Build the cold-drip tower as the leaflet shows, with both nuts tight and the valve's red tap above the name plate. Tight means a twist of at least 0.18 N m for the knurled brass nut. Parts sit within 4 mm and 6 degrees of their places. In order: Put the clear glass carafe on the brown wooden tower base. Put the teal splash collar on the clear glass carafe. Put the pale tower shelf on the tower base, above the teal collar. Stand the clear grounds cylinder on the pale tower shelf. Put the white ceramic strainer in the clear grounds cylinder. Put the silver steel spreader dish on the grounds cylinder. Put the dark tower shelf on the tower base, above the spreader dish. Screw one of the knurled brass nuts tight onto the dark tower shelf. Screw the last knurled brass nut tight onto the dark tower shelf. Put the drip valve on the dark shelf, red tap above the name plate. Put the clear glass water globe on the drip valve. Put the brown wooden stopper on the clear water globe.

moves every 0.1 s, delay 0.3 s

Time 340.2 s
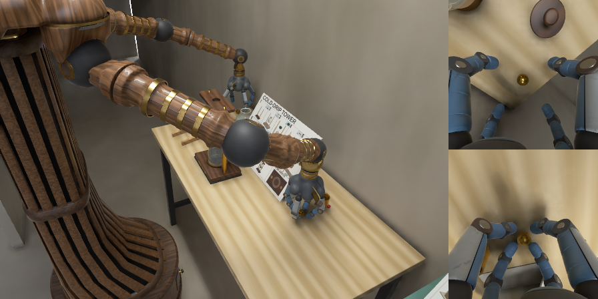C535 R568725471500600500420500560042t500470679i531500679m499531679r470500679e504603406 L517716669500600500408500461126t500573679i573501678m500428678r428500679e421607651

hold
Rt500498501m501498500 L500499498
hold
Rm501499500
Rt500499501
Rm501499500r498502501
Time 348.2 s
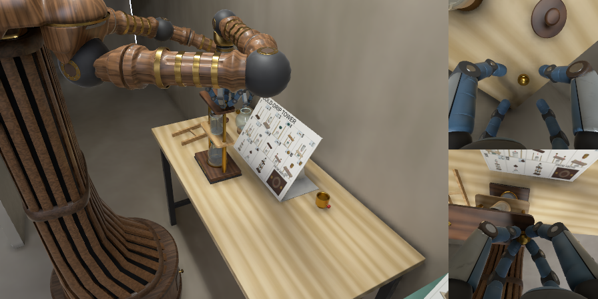C535 R495639528500600500476500403020t500480678i520499677m501519678r481500677e516569426 L517716669500600500408500461083t500551679i553500678m500448678r448500679e421606651

Lt500495500i489500500m500511500r511500500
Lt500495500i490500500m500510500r505500500
Lt500497500i496500500m500504500r504500500
Lt500499500r501500500
Lt500496498i496500498m500504498r507500498
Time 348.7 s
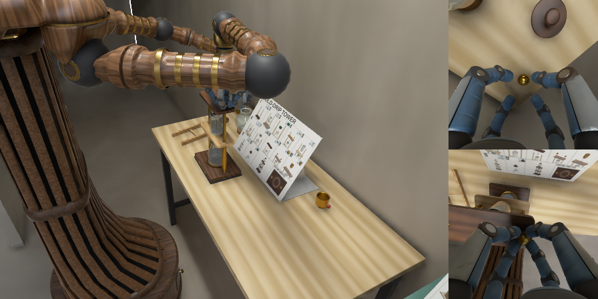C535 R495640528500600500476500403020t500480678i520499677m501520678r481500677e516570426 L517716669500600500408500461050t500533679i537500679m500463679r465500679e421606651

Lt500499500i498500500m500502500r501500500
L499498499t500497499i496500499m500504499r504500498
Lt500494498i492500497m500508497r508500496
Lt500501501i500500501m500499501r499500501
Lt500502501
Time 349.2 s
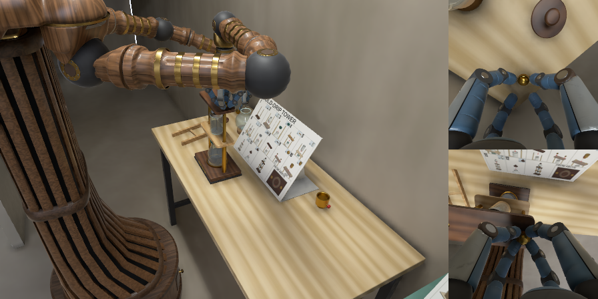C535 R495640528500600500476500403020t500480678i520499677m501520678r481500677e516570426 L517716669500600500408500461040t500530678i531500678m500470678r471500678e421606651

Lr494500503
R499500499
R499501499
R499501499500511499500
R499501499500530499500e500497503
